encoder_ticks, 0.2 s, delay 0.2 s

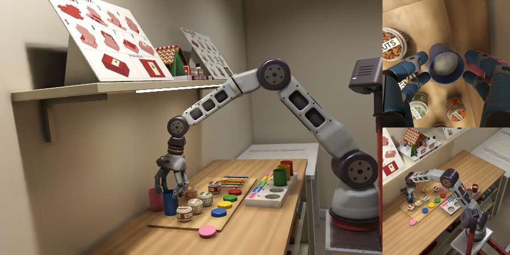R joints -14 31 89 0 47 29, 944 161 95, 22 5 -97, 94 -26 20, 55, tips 18 -35 147, 18 36 147, -18 36 147, -18 -35 146. Torso joints 329. Base. Camera 376 1289 467, 37 -92 -11, -93 -37 -9
1886,2403,3056,2045,2585,2382,55,18,-35,147,18,36,147,-18,36,147,-18,-35,146,329,0,0,2048

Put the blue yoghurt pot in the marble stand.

1886,2414,3070,2045,2559,2382,29,18,-26,147,18,27,147,-18,27,147,-18,-27,146,329,0,0,2048
